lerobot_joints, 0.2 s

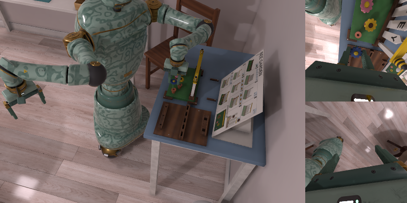R joints 114 10 70 113 27 126 9, 242 -565 227, 0 0 -100, 0 -100 0, 110. L joints 98 25 -78 109 133 -124 -111, 454 69 128, 1 -2 -100, 84 54 0, 33. Torso joints 245. Base. Camera 1044 -648 1038, -47 45 -76, 67 74 3
{"right_j1.pos": 114.2, "right_j2.pos": 10.3, "right_j3.pos": 70.2, "right_j4.pos": 112.6, "right_j5.pos": 27.0, "right_j6.pos": 126.3, "right_j7.pos": 8.6, "right_grip.pos": 100, "left_j1.pos": 97.7, "left_j2.pos": 25.3, "left_j3.pos": -77.9, "left_j4.pos": 108.6, "left_j5.pos": 132.8, "left_j6.pos": -124.2, "left_j7.pos": -111.3, "left_grip.pos": 30, "t1.pos": 245.3, "forward.pos": 0.0, "left.pos": 0.0, "turn_left.pos": 0.0}

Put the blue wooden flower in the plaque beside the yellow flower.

{"right_j1.pos": 114.1, "right_j2.pos": 10.3, "right_j3.pos": 70.2, "right_j4.pos": 112.5, "right_j5.pos": 27.1, "right_j6.pos": 126.3, "right_j7.pos": 8.6, "right_grip.pos": 100, "left_j1.pos": 95.0, "left_j2.pos": 29.7, "left_j3.pos": -78.4, "left_j4.pos": 113.6, "left_j5.pos": 130.8, "left_j6.pos": -123.5, "left_j7.pos": -111.4, "left_grip.pos": 21, "t1.pos": 245.2, "forward.pos": 0.0, "left.pos": 0.0, "turn_left.pos": 0.0}
